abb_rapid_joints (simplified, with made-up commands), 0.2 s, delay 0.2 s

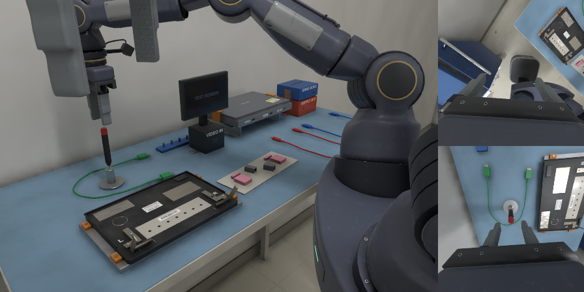R joints -8 62 -7 36 -14 84 -49, 667 -182 181, 0 0 -100, -83 56 0, 45. L joints -8 0 5 89 -20 95 12, 366 255 391, 0 0 -100, 0 -100 0, 110. Torso joints 570. Base. Camera 230 501 435, 20 -89 -40, -98 -21 -2
T_ROB_R: MoveAbsJ [-8.1,61.7,-6.6,35.9,-14.4,84.2,-49.2], v10, fine, tool0;
T_ROB_R: g_MoveTo 44.8;
T_ROB_L: MoveAbsJ [-7.9,-0.2,4.7,89.4,-19.6,95.0,11.6], v10, fine, tool0;
T_ROB_L: g_MoveTo 110.0;
Set_torso [569.6];
Set_base [0.0,0.0,0.0];

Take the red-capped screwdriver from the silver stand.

T_ROB_R: MoveAbsJ [-7.5,61.4,-6.6,41.3,-14.6,77.9,-48.6], v150, fine, tool0;
Set_base [-0.1,0.0,0.0];
